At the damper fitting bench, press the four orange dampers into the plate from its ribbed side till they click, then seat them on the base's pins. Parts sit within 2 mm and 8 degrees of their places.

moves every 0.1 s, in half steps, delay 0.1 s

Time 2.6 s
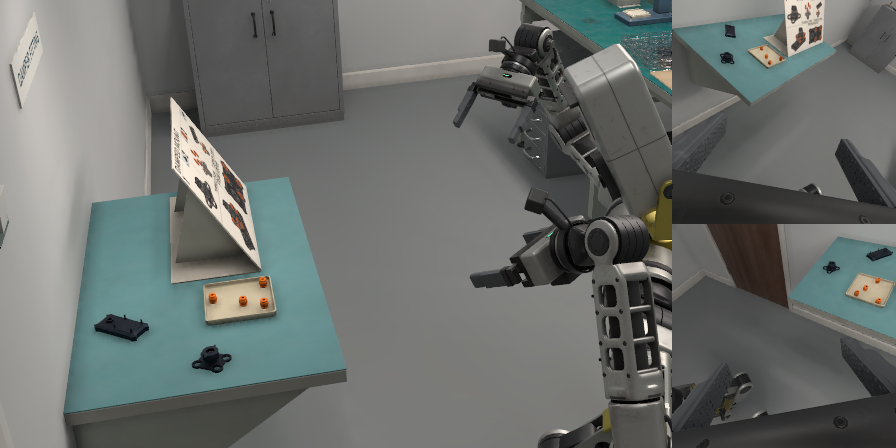C529 R558675658448561440422494562110e616702717 L548674537447550569573487567110e582710465

hold
B503500503
B512500510
B525500521
B538501531
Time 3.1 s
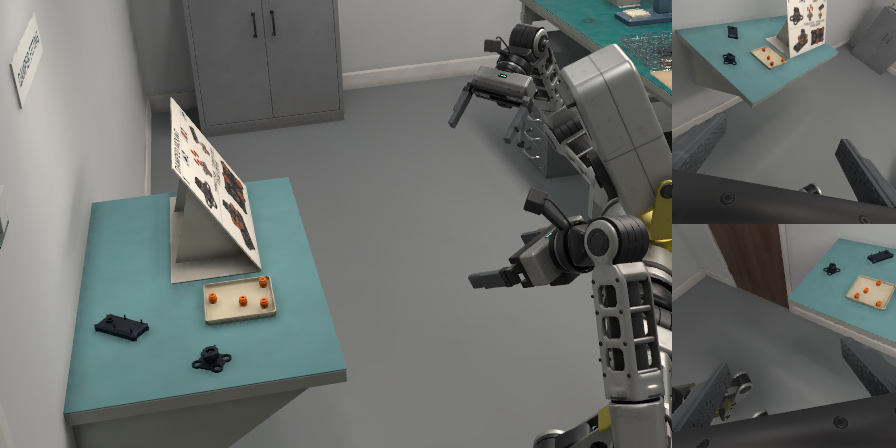C529 R556675657448561440421494561110e612702718 L547674537446550568573487567110e582710465

B548502539
B555502545
B561503550
R498500499 L501500498 B564503553
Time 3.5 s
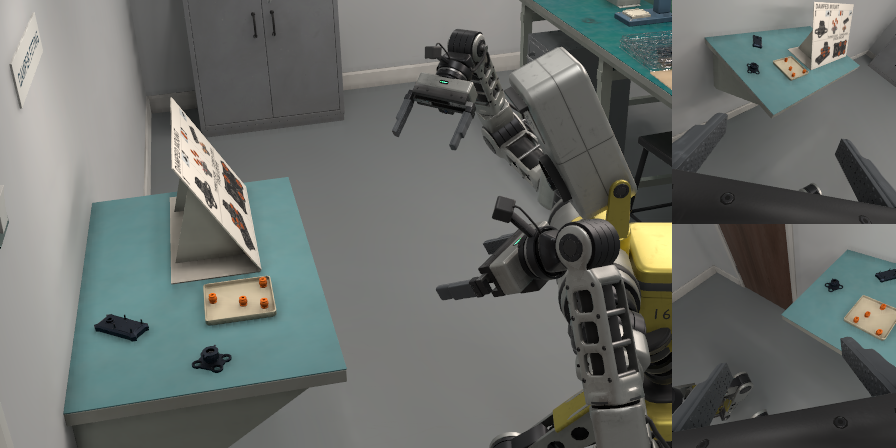C529 R525675652456561434414494551110e579702719 L532674531438550560563487576110e577710465

B564503554
B562503552
B557503547
B550502541
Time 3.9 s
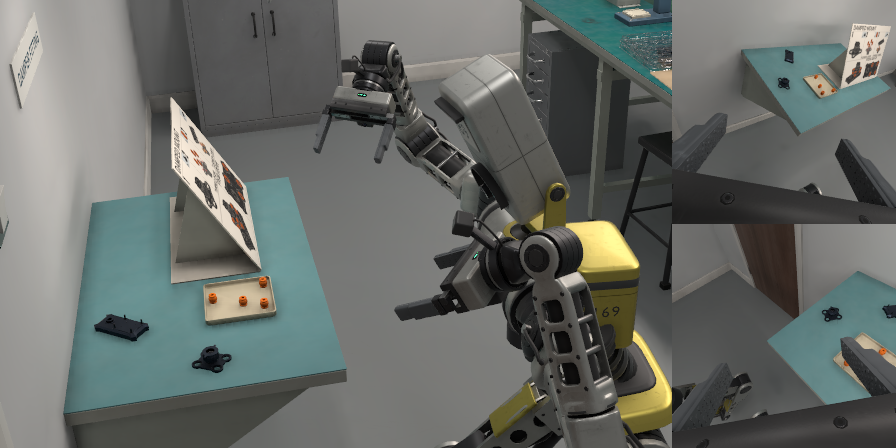C529 R489675639468561428407494536110e532702714 L515674520429550550550487585110e570710462

B541502534
B530501526
L500500500 B518500515
L501500502
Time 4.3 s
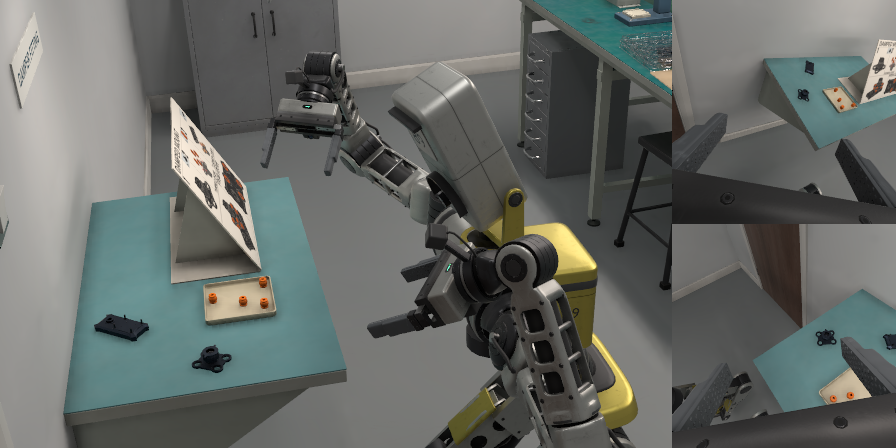C529 R468675628475561425404494527110e501702706 L506674513425550543542486590110e565710460

R503500503
hold
R500500500
hold
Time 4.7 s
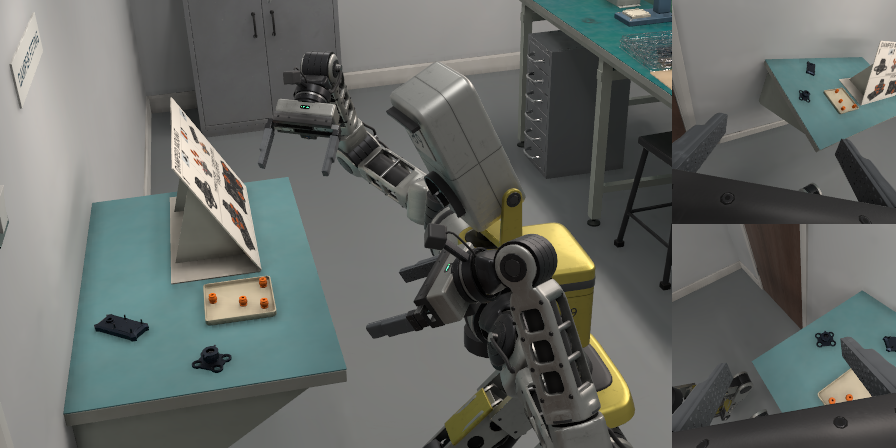C529 R468675628475561425404494527110e499702705 L506674513424550543542487590110e565710460

hold
R483524487503506497500
R464552472506512494500
R452572460509516492500
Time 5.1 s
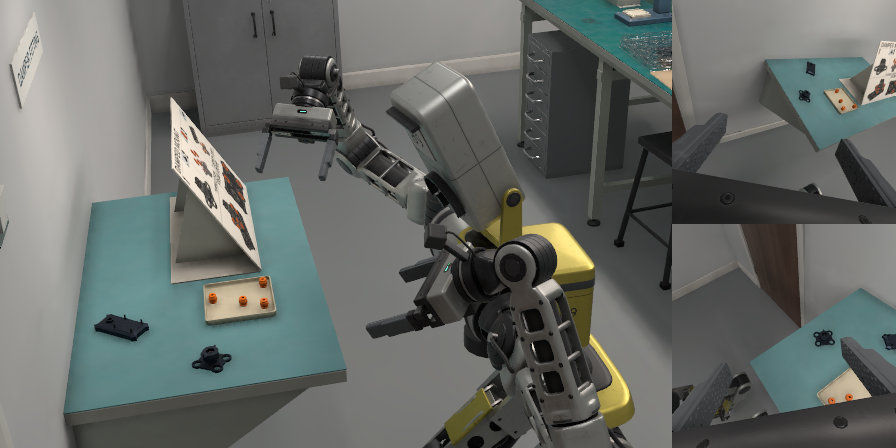C529 R466679626473562426405495530110e498703705 L506674513424550543542487590110e565710460

R446578456511518493500
R445582454511518493500
R443584453511518493500
R443584453509518492500
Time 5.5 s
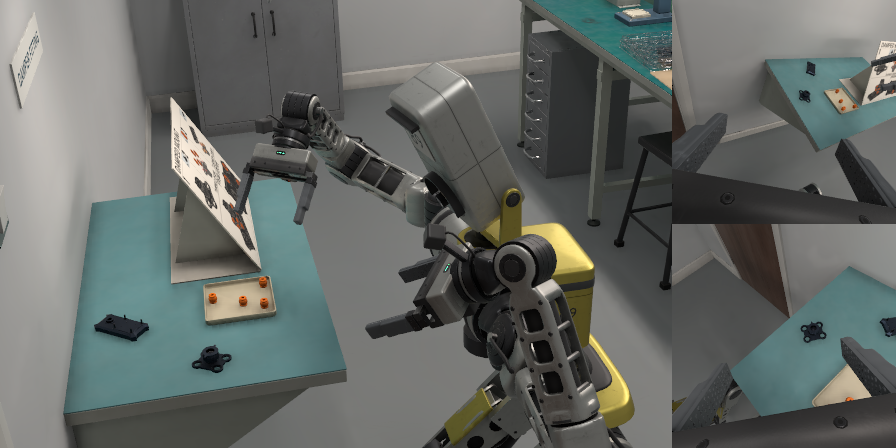C529 R454696617468569435409498542110e493706702 L505674513424550543542487590110e565710460

R443584453509518492500
R445584454511518493500
R445584454511518493500
R445582454511518493500
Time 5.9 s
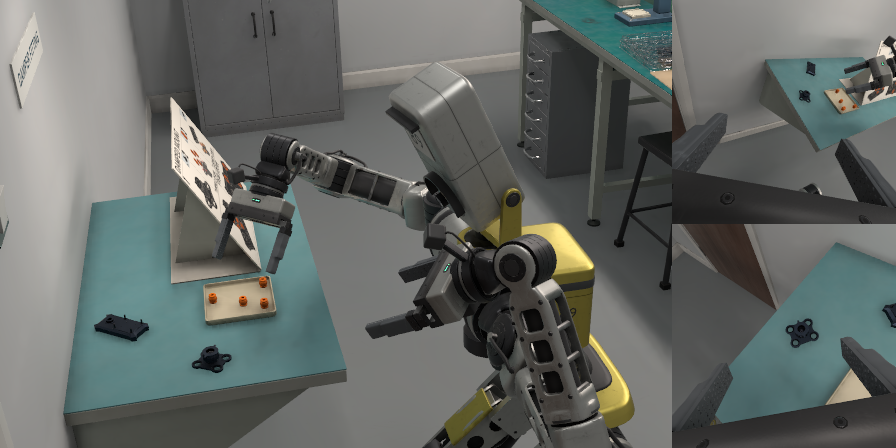C529 R443712608465575444415500552110e485710695 L505674513424550543542487590110e565710460

R443582453509518492500
R444582456509520492500
R448578459511520493500
R456562466510516495500
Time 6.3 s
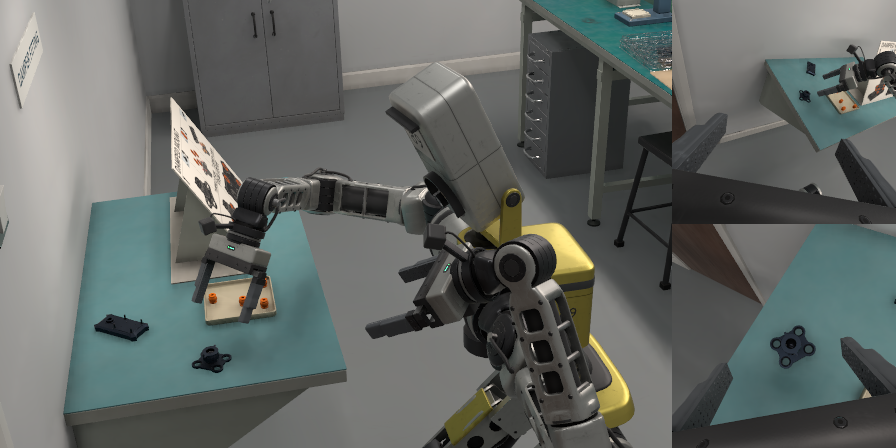C529 R432730598463581454422501563110e477715684 L505674513424550543542487590110e565710460

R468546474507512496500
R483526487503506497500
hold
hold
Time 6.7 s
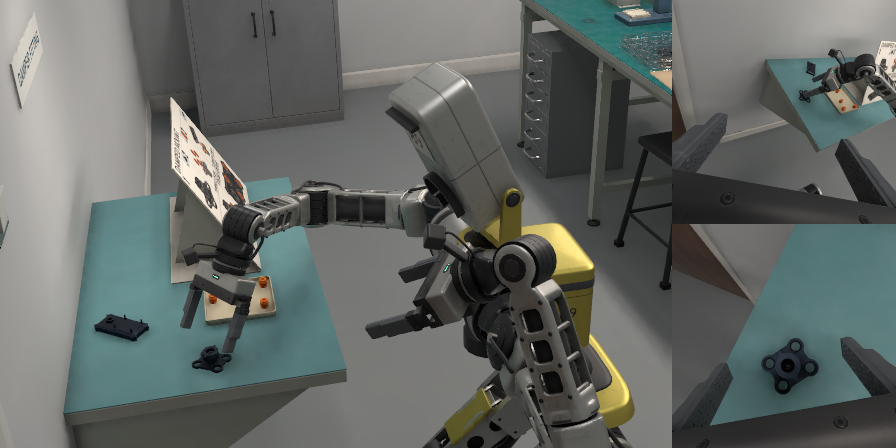C529 R425740592463585462428500569110e473718676 L505674513424550543542487590110e565710460

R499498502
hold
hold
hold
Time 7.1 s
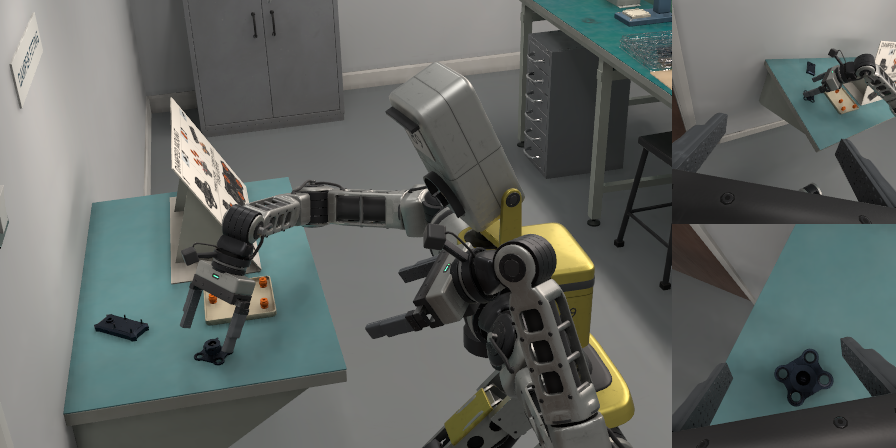C529 R425740593463585462428500569110e473718676 L505674513424550543542487590110e565710460

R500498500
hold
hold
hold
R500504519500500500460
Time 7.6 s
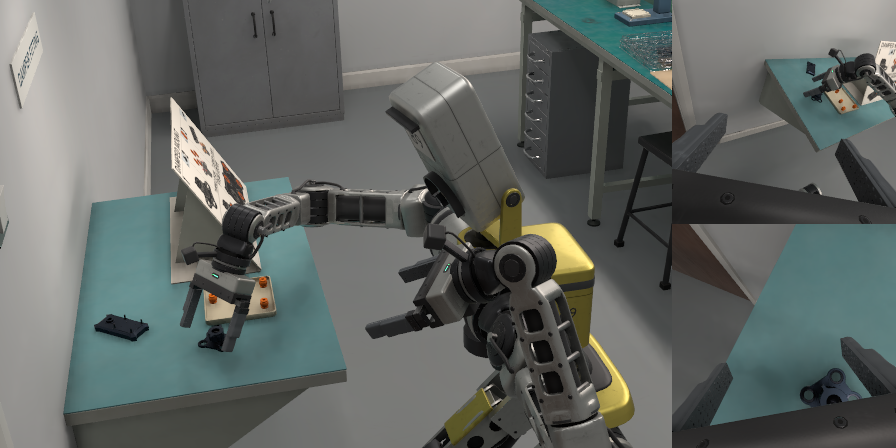C529 R425740593463585462428500569110e473718676 L505674513424550543542487590110e565710460

R500510540500500500460
R501516557500500500470
R501522559e530502551
R502528549e529508542
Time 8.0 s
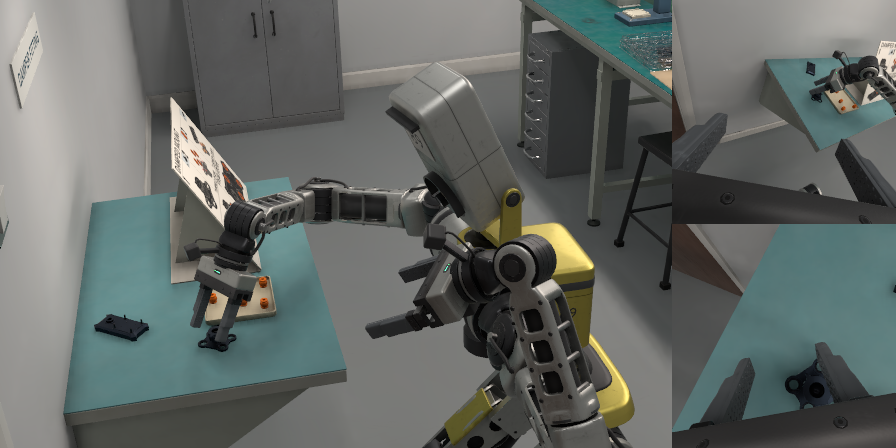C529 R425741598463584462428500569063e476719682 L505674513424550543542487590110e565710460

R500532534e522512530
R501534517
R500528506
R500516500
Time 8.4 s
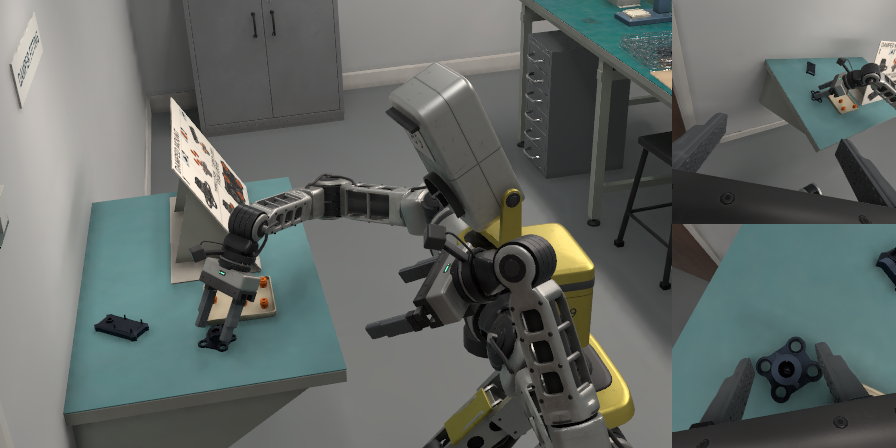C529 R425748608463584462428500569063e481721689 L505674513424550543542487590110e565710460

R500510500
hold
hold
R500500500500500500460
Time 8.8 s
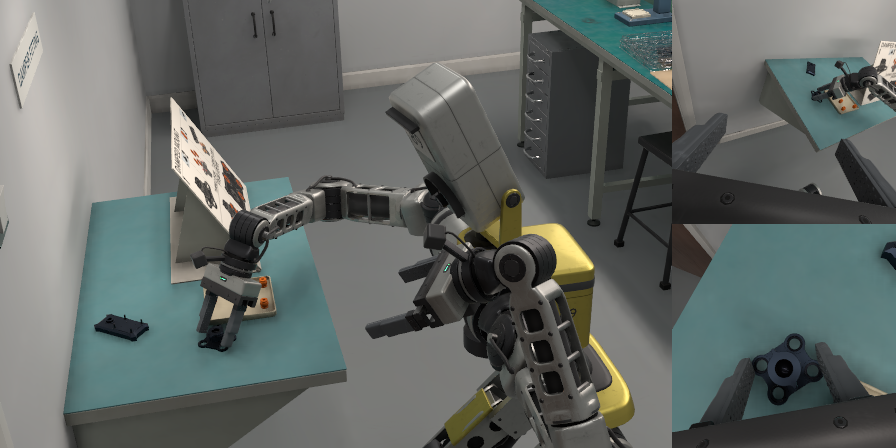C529 R425751608463585462428500569063e482722689 L505674513424550543542487590110e565710460

R500500500500500500460
R500500500500500500460
R500500500500500500471
hold
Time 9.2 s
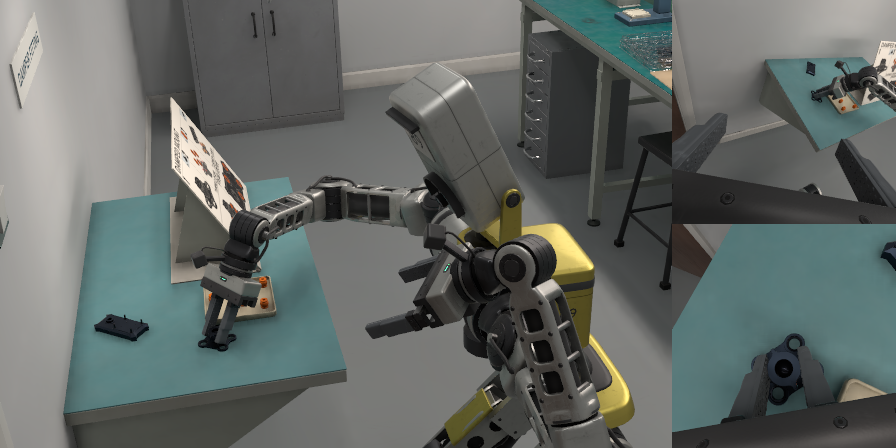C529 R425751608463585462428500569028e482722689 L505674513424550543542487590110e565710460

hold
R500490500
R500480500
R500466500
R501460502500502500500
R507468511500512500500
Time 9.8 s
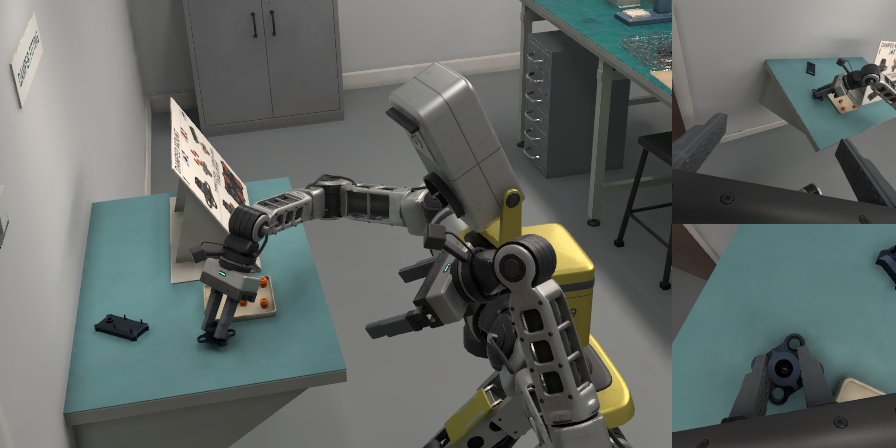C529 R425747608463584462428500569028e481720689 L505674513424550543542487590110e565710460

R513480521500524500500
R518488531500530500500
R522488536502534499500
R524488537502534499500
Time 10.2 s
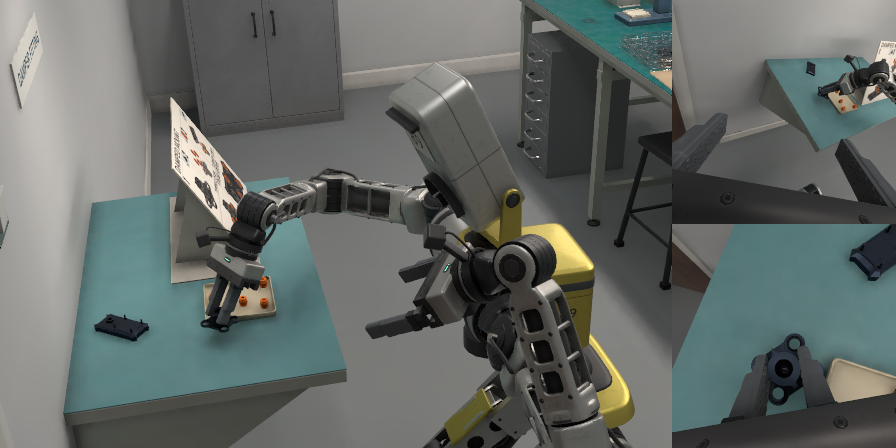C529 R427742612457584468439500579028e483718691 L505674513424550543542487590110e565710460

R524490537502534501500
R524494539500534500500
R526498539501536498500
R526500537502536499500
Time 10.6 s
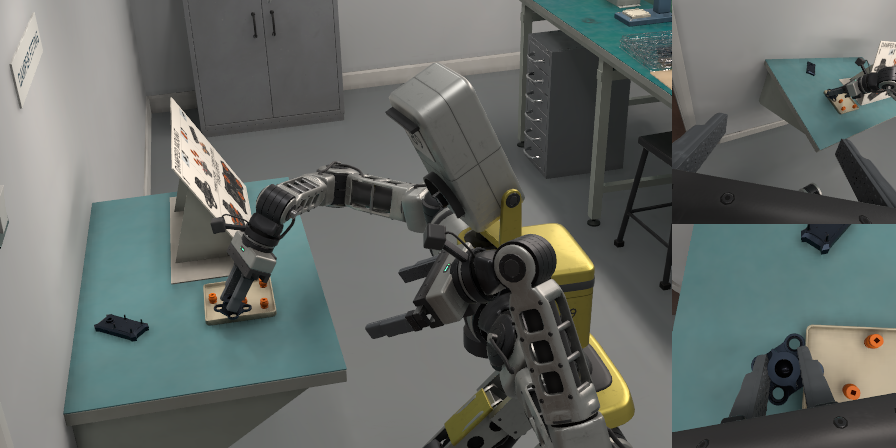C529 R433740620451585480462499592028e486716694 L505674513424550543542487590110e565710460

R525502535502534499500
R520506531502530501500
R517508526500526500500
R512506516501516498500
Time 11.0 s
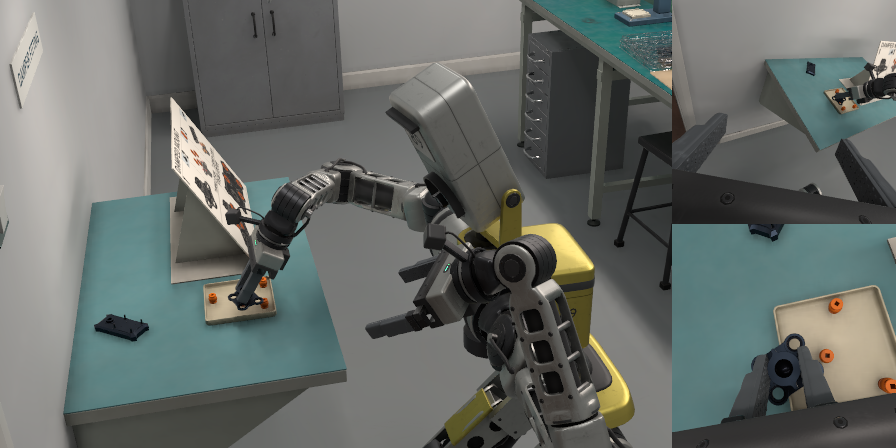C529 R438740627448585493483498599028e487715697 L505674513424550543542487590110e565710460

R505502506501506498500
R500500500
hold
R499500504
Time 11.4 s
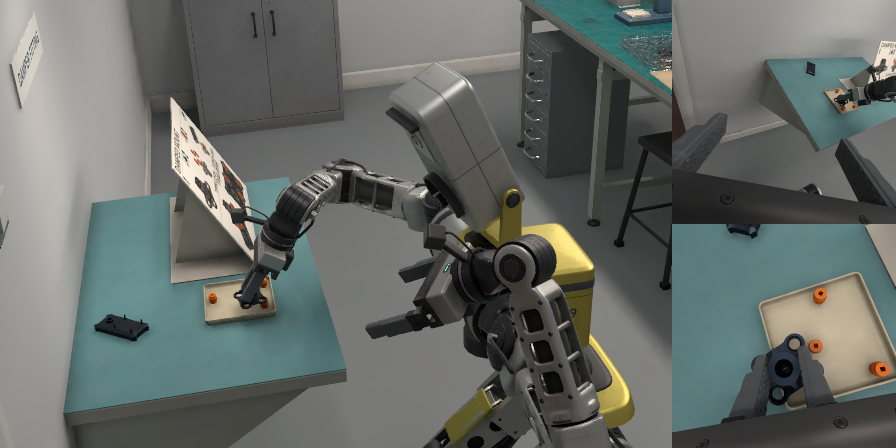C529 R439741630448585498493498600028e488715697 L505674513424550543542487590110e565710460

R495500524
R488500546
R486502559
R486504559
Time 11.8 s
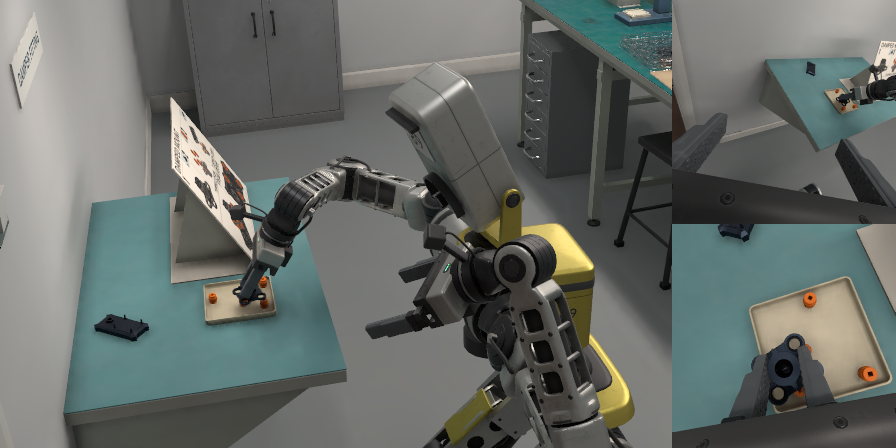C529 R438741635448585498493498600028e492715700 L505674513424550543542487590110e565710460

R490506547
R493510531
R496514513
R499516504502500501500
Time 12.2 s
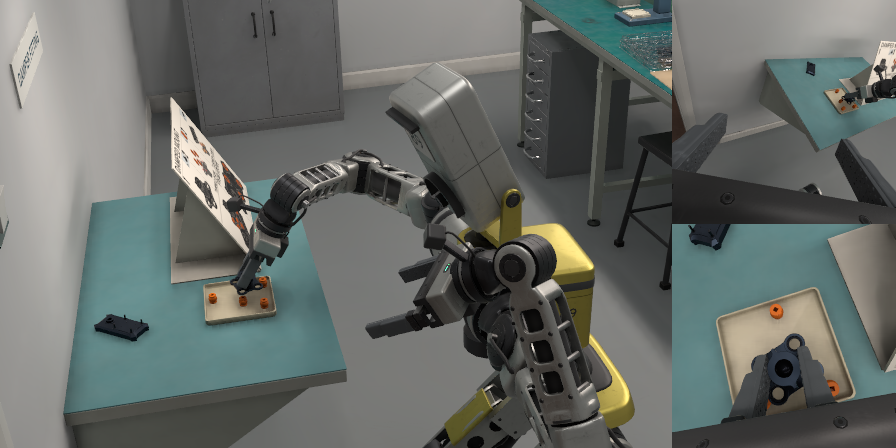C529 R436742644448585498493498600028e499715706 L505674513424550543542487590110e565710460

R500516500
R501514498
R500512500
R500510500
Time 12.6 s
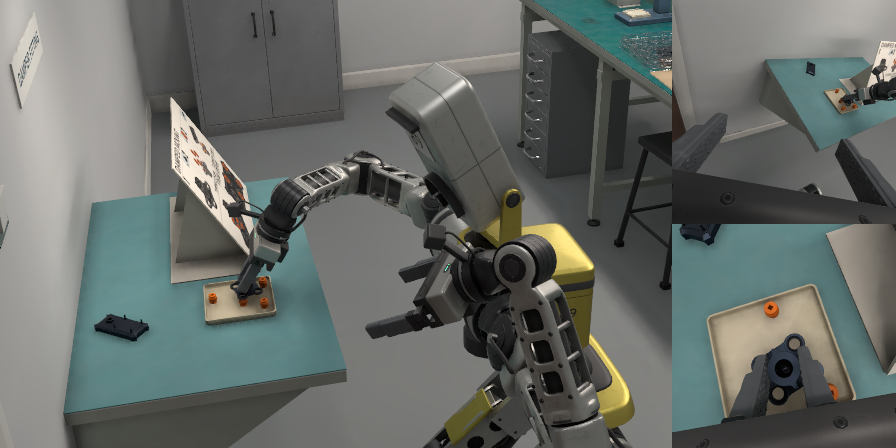C529 R436746645448585499493497600028e500716707 L505674513424550543542487590110e565710460

hold
R500504500
hold
hold
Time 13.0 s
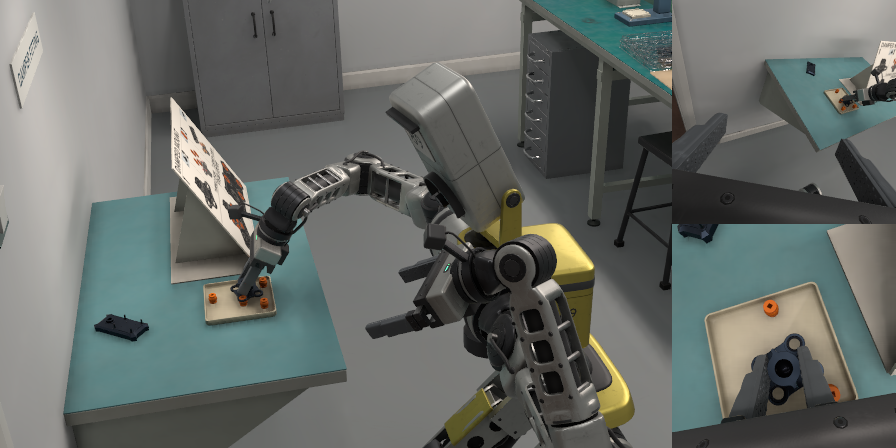C529 R436747645447585498493498600028e500716707 L505674513424550543542487590110e565710460

R500510500501500496500
R500518500e497496497
R500524500500500494500
R502526501500500492500
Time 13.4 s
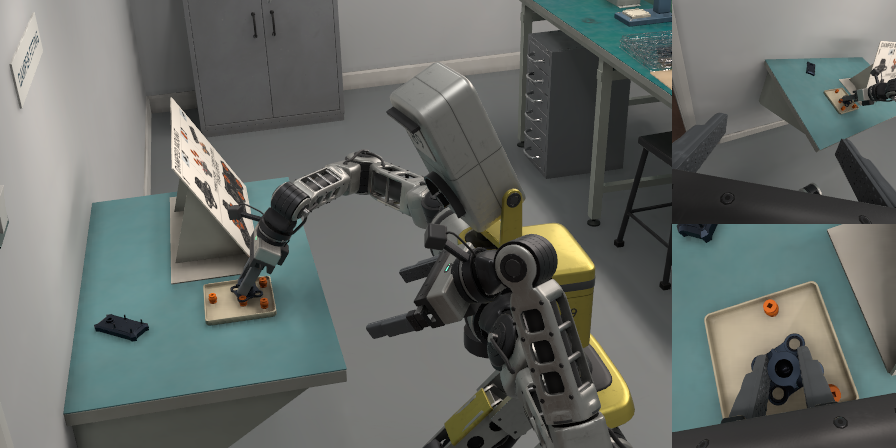C529 R436747645448585498493498600028e500716707 L506674513424550543542487590110e565710460

R500526500
hold
R500516500505500497500
R502506501504500499500
